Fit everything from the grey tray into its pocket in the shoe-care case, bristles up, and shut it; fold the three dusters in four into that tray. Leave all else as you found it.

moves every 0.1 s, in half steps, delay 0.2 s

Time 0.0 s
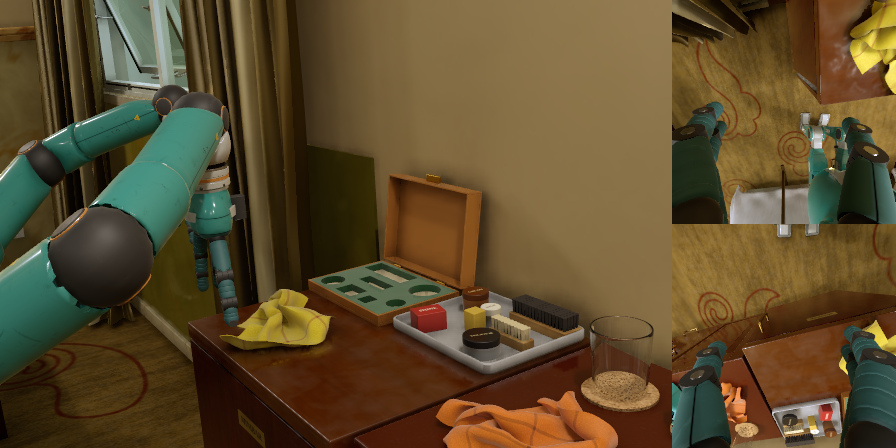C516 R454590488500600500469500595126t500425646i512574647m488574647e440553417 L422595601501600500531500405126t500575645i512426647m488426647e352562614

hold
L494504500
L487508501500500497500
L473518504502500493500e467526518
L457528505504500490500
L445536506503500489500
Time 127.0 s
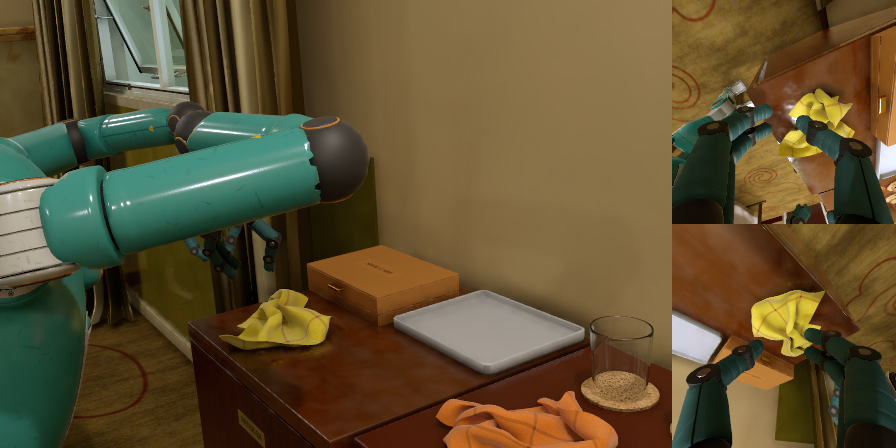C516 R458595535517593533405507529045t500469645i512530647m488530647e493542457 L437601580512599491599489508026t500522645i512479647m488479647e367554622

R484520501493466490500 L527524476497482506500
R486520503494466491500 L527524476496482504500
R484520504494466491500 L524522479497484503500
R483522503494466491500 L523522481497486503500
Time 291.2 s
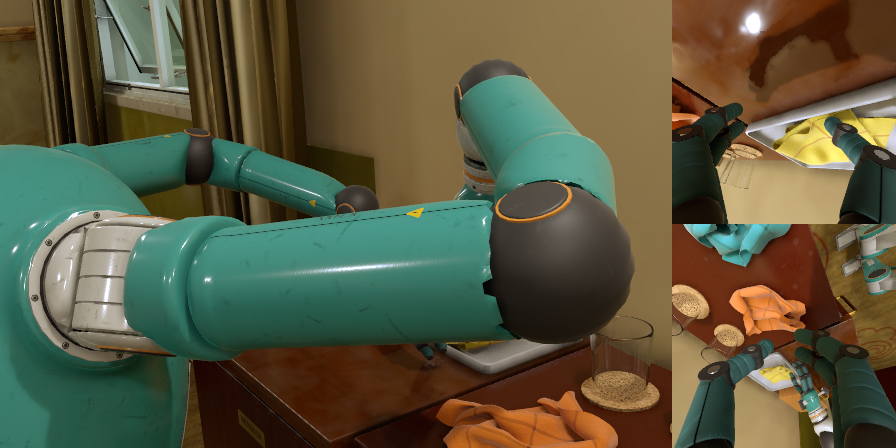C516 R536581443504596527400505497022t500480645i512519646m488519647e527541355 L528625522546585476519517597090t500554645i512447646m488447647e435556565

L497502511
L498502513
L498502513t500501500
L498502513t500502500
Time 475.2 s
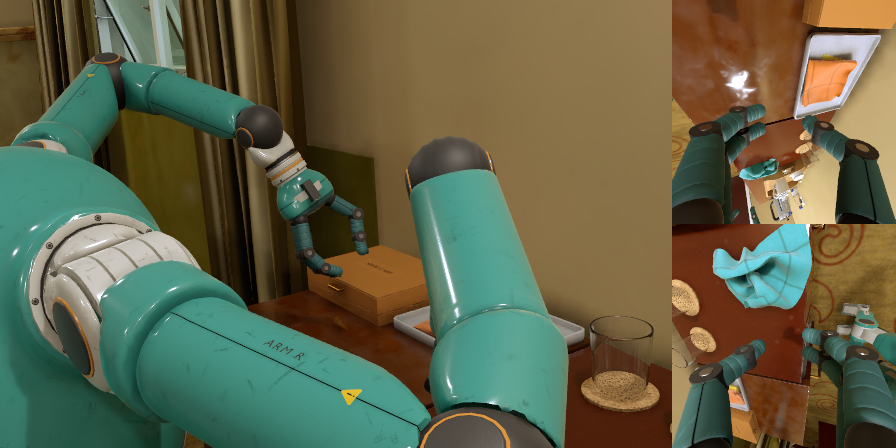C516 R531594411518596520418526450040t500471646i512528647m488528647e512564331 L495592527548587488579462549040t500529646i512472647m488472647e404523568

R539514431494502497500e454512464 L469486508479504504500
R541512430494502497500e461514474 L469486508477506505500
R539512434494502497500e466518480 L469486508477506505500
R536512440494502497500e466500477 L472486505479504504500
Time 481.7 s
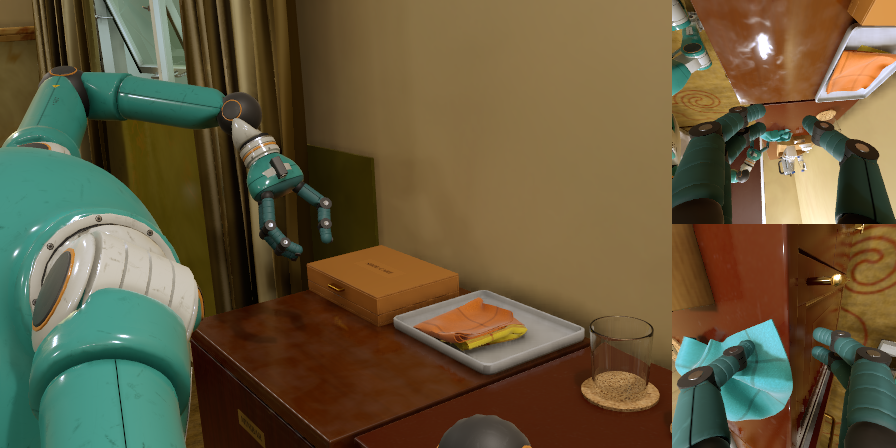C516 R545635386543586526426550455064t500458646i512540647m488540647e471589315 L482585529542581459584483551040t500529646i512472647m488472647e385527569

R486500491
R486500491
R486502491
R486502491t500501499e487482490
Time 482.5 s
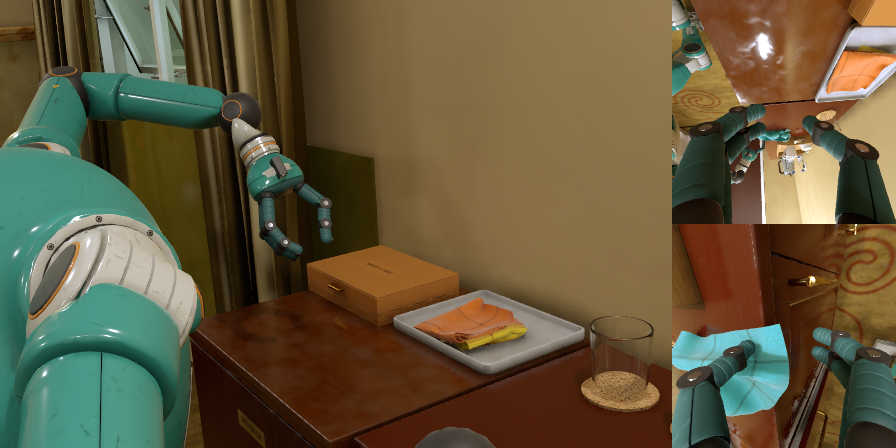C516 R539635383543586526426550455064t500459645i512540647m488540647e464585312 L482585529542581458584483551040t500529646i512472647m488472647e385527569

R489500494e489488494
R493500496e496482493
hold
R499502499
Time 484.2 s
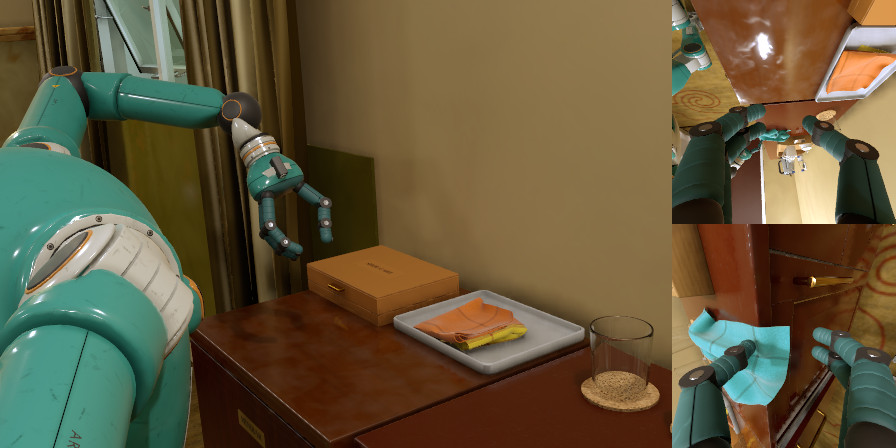C516 R536636381554574540441568456063t500459646i512540647m488540647e454573307 L482586529542581458584483551040t500529646i512472647m488472647e385527569

R503502500517490481500
R504500501516490482500
R506500500516490482500
R506502500517490483500
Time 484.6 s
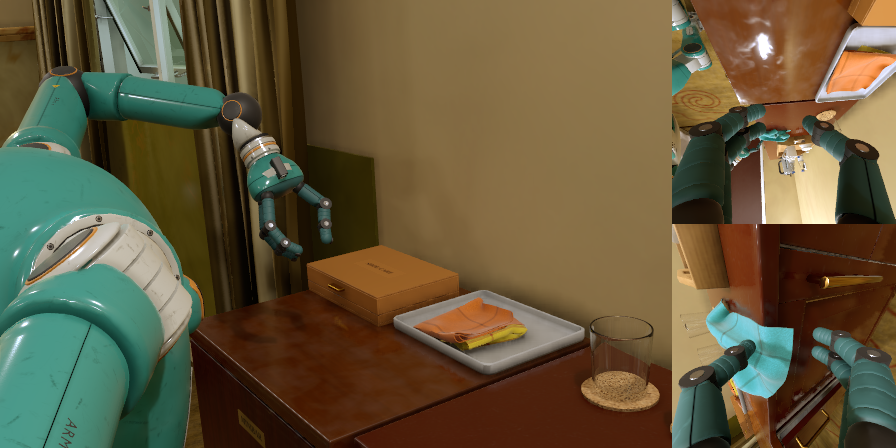C516 R537636381560560553455580461063t500459646i512540647m488540647e452569306 L482586529542581459584483551040t500529646i512472647m488472647e385527569

R506502500517490483500
R507500502516490482500e499518504 Le500500500
R506498503516490482500
R504498501516492485500
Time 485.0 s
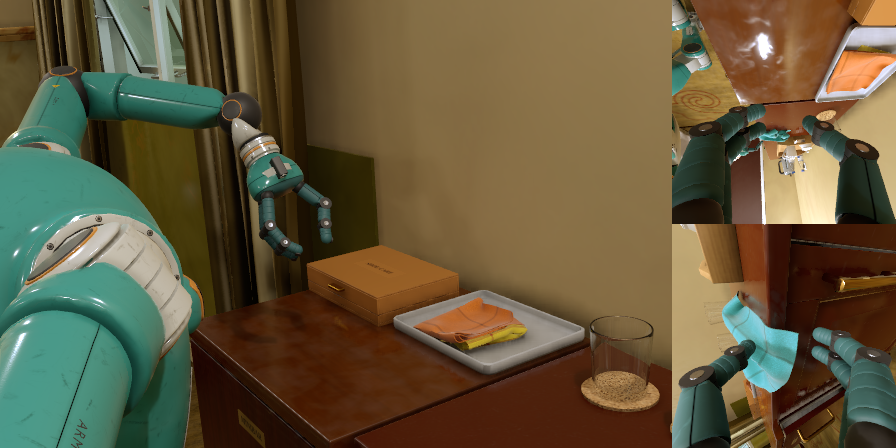C516 R538636382562545564468589469063t500459646i512540647m488540647e453568306 L482585529542581459584483551040t500529646i512472647m488472647e385527569

R503496500512494489500
R503492500506496494500
R501490501
R501488501501500499500
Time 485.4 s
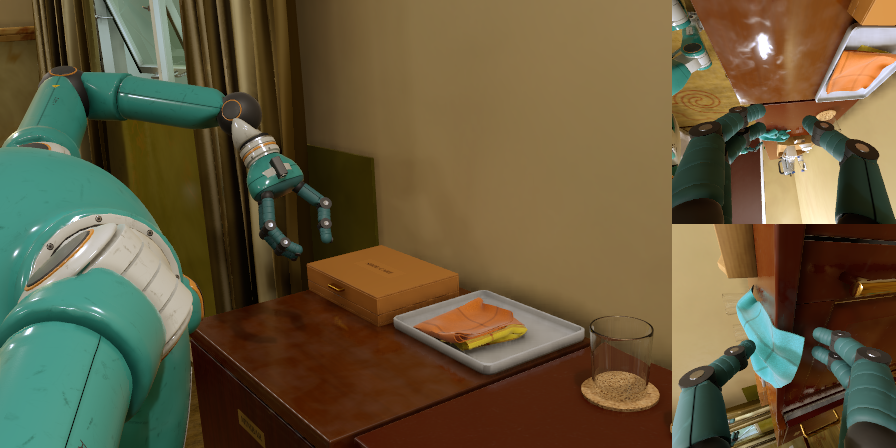C516 R539635382562532571479595476063t500459646i512540647m488540647e452573307 L482585529542581459584483551040t500529646i512472647m488472647e385527569

R501488501
R501488499
R500488500
R501488501
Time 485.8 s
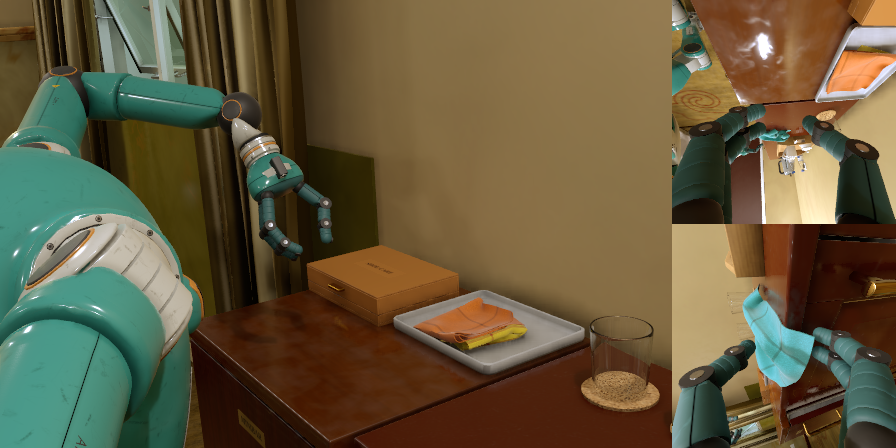C516 R539632383562531572480595477063t500459646i512540647m488540647e452572307 L482585529542581459584483551040t500529646i512472647m488472647e385527569

R501488501
R500490500
R500492500
R500494500
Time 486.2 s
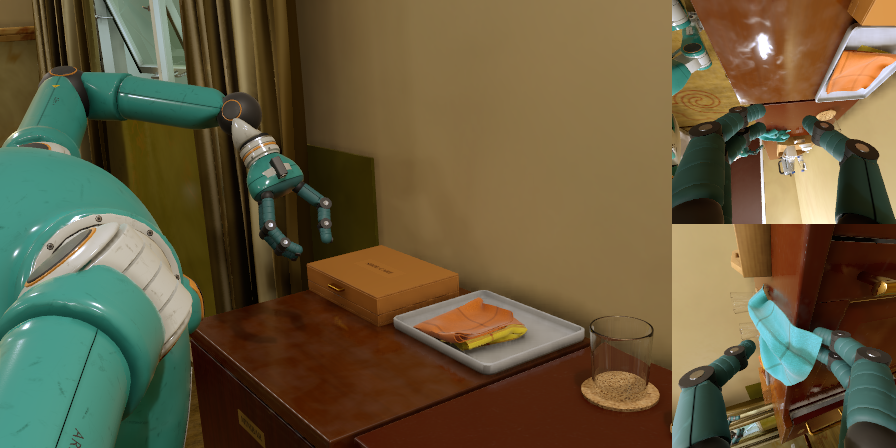C516 R539630383562531572480595477063t500459646i512540647m488540647e452570306 L482585529542581459584483551040t500529646i512472647m488472647e385527569

R500496500
hold
hold
hold
hold
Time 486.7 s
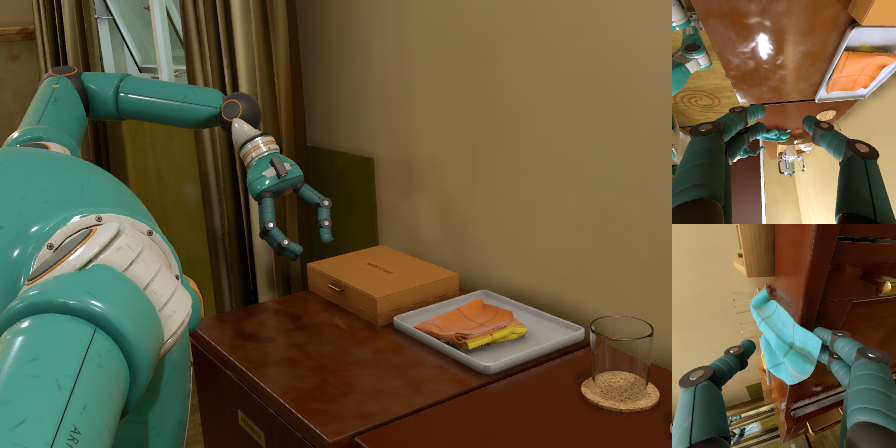C516 R539629383562531572480595477063t500459646i512540647m488540647e451569306 L482585529542581459584483551040t500529646i512472647m488472647e385527569

hold
R501500499
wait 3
Rt500502500i500498500m500498500
Rt500505500i500495500m500495500
hold
Rt500505500i500495500m500495500
Rt500506500i500495500m500495500
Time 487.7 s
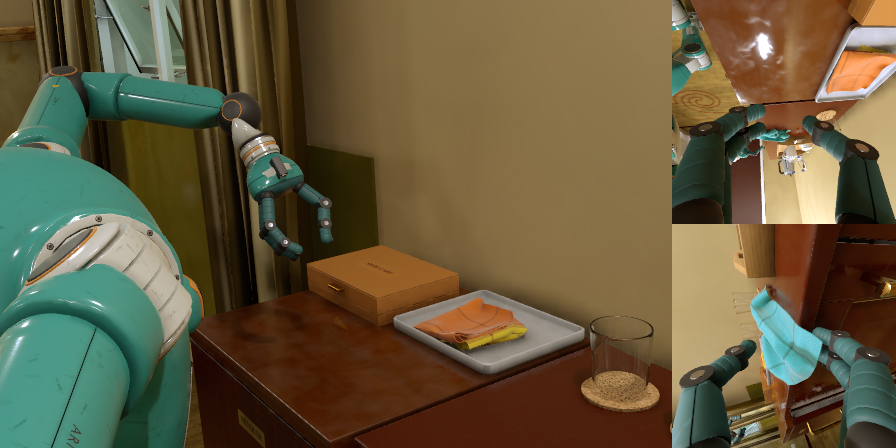C516 R540629382562531572480595477062t500460646i512539647m488539647e451569306 L482585529542581459584483551040t500529646i512472647m488472647e385527569

Ri500495500m500495500
Rt500506500i500495500m500494500
Rt500506500i500495500m500494500
Rt500506500i500495500m500494500
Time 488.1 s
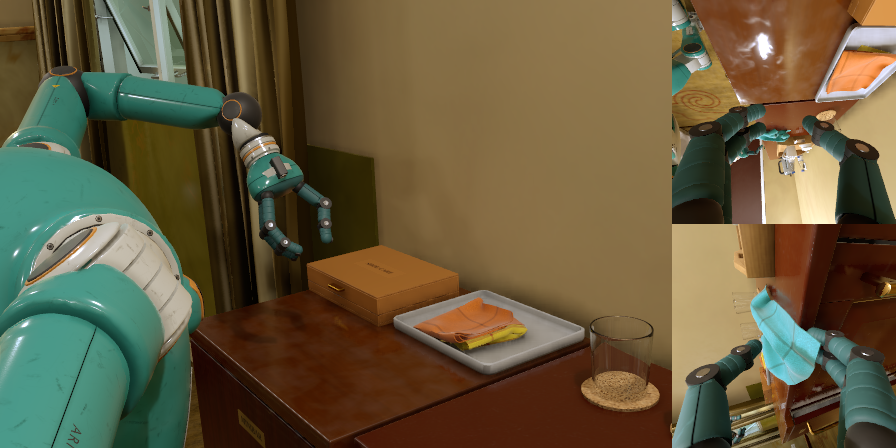C516 R540629382562531572480595477048t500467646i512532647m488532647e451569306 L482585529542581459584483551040t500529646i512472647m488472647e385527569

Rt500506500i500495500m500494500
Rt500506500i500495500m500494500
Rt500506500i500495500m500494500
Rt500506500i500495500m500494500
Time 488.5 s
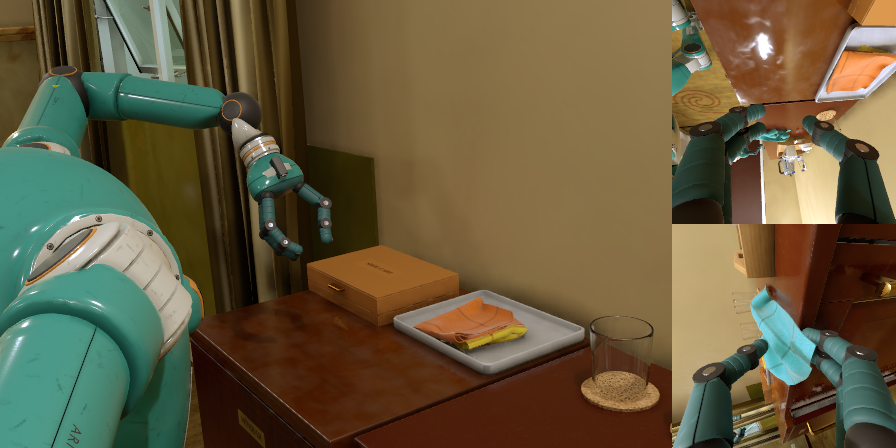C516 R540629382562531572480595477035t500474646i512527647m488525647e451569306 L482585529542581459584483551040t500529646i512472647m488472647e385527569

Rt500506500i500495500m500494500
Rt500506500i500495500m500494500
Rt500506500i500495500m500494500
Rt500506500i500495500m500494500
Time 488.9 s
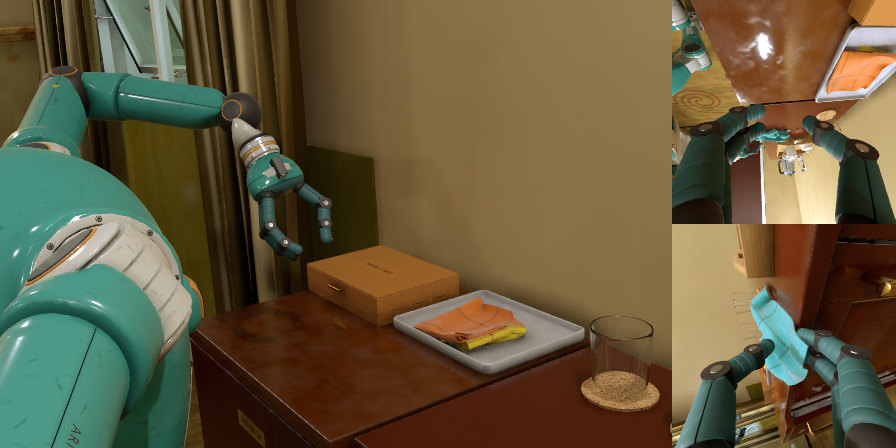C516 R540629382562531572480595477021t500482646i512521647m488519647e451569306 L482585529542581459584483551040t500529646i512472647m488472647e385527569

Rt500506500i500495500m500494500
Rt500506500i500494500m500494500
Rt500506500i500494500m500494500
Rt500506500i500494500m500494500
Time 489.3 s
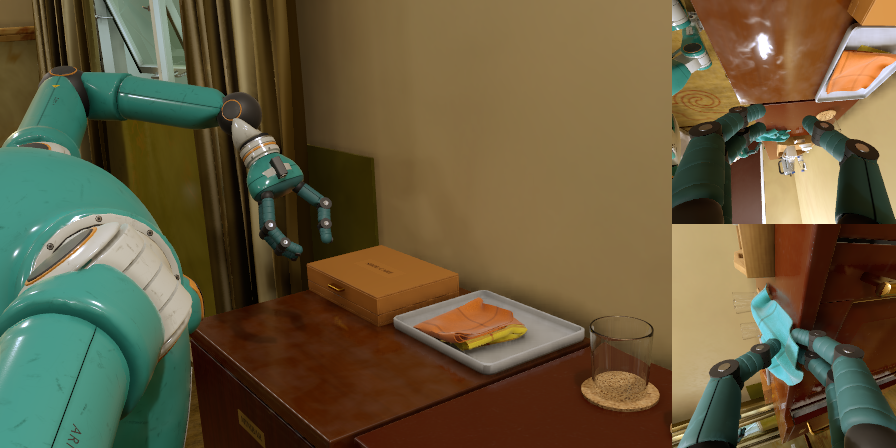C516 R540629382562531572480595477008t500489646i512515647m488512647e451569306 L482585529542581459584483551040t500529646i512472647m488472647e385527569

R499500499t500506499i500494499m500494499
Ri500494500m500493499
R499502499i500494500
R497502500t500503499
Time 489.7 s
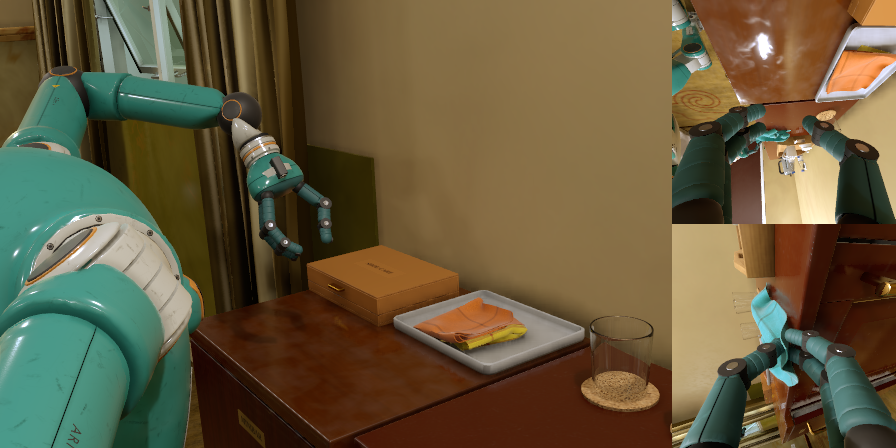C516 R540629382562531572480595477000t500494647i512509647m488507648e451569306 L482585529542581459584483551040t500529646i512472647m488472647e385527569

Ri500495499m500496498
R497500500t500510495i500493496m500491496
R497502497t500516492i500489494m500487494
Rt500519490i500486493m500484492
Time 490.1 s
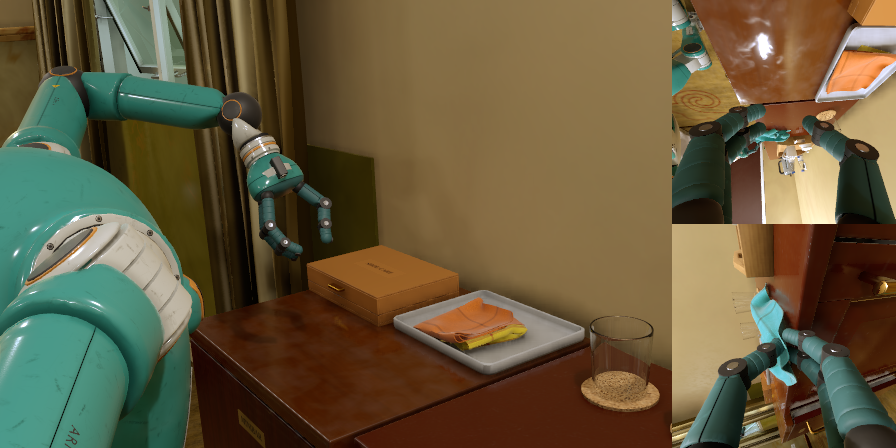C516 R539629382562531572480595477000t500494647i512506648m488506648e451569306 L482585529542581459584483551040t500529646i512472647m488472647e385527569

R499502499i500487494
R497500500
R497500500
R499500499
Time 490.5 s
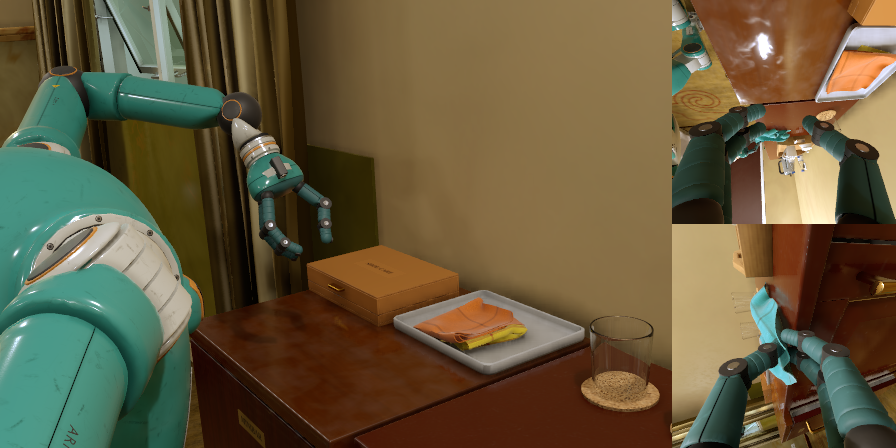C516 R539629382562531572480595477000t500495646i512505647m488504648e451569306 L482585529542581459584483551040t500529646i512472647m488472647e385527569

R497502497
hold
R497502500
hold
